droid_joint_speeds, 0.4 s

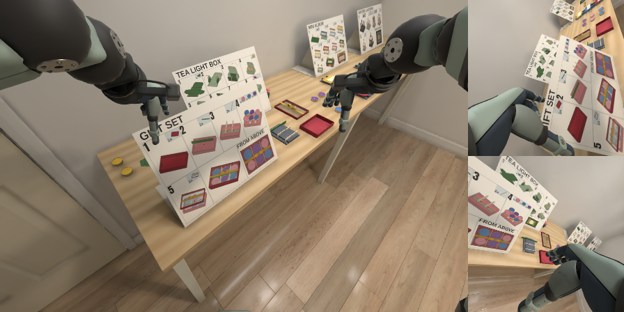R joints 166 -14 -27 100 -35 -30 11, 524 -234 302, 0 0 -100, 100 0 0, 81, tips 13 -10 103, 18 89 104, 3 90 105, -11 90 102. L joints 156 30 61 105 72 -20 -17, 476 155 310, 0 0 -100, -100 -2 0, 61, tips 13 10 103, 13 -89 104, 5 -37 63, -9 -33 56. Torso joints 633. Base. Head 0 46. Camera 133 0 568, 69 0 -72, 0 -100 0

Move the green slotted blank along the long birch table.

[0.01, 0.00, 0.00, 0.01, 0.00, 0.00, -0.01, 0.00, 0.000, 0.000, 0.000, 0.000, 0.000, 0.000, 0.000, 0.000, 0.000, 0.000, 0.000, 0.000, -0.21, -0.10, -0.43, -0.83, -0.03, 0.04, -0.39, 0.56, 0.000, -0.028, -0.016, 0.000, 0.025, -0.013, 0.000, 0.000, 0.000, 0.000, 0.000, 0.000, 0.000, 0.000, 0.000, 0.000, 0.00, 0.00]
